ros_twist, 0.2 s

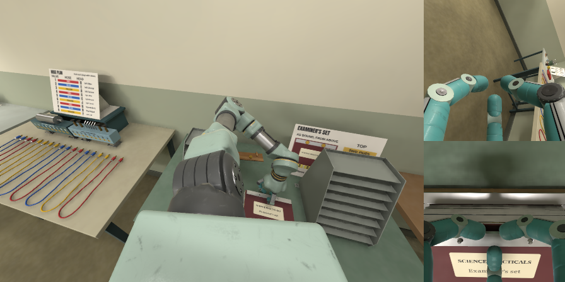R -215 -427 86, 2 5 -100, -76 64 2, 22, tips 0 -19 131, 15 6 131, -19 11 133. L 461 287 162, 94 0 -34, 34 0 94, 17, tips 0 17 147, 14 -9 147, -15 -8 147. Base. Head -86 42. Camera 27 -84 726, 5 -74 -67, -100 -7 0

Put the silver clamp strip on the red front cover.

right_twist: {linear: {x: 0.004, y: 0.004, z: -0.017}, angular: {x: 0.00, y: 0.00, z: 0.00}}
right_gripper: {position: 0.018}
right_thumb: {thumb_x: 0.000, thumb_y: 0.000, thumb_z: 0.000}
right_index: {index_x: 0.000, index_y: 0.000, index_z: 0.000}
right_middle: {middle_x: 0.000, middle_y: 0.000, middle_z: 0.000}
left_twist: {linear: {x: 0.000, y: 0.000, z: 0.000}, angular: {x: 0.00, y: 0.00, z: 0.00}}
left_gripper: {position: 0.017}
left_thumb: {thumb_x: 0.000, thumb_y: 0.000, thumb_z: 0.000}
left_index: {index_x: 0.000, index_y: 0.000, index_z: 0.000}
left_middle: {middle_x: 0.000, middle_y: 0.000, middle_z: 0.000}
cmd_vel: {linear: {x: 0.000, y: 0.000}, angular: {z: 0.00}}
head: {pan: 0.00, tilt: 0.00}
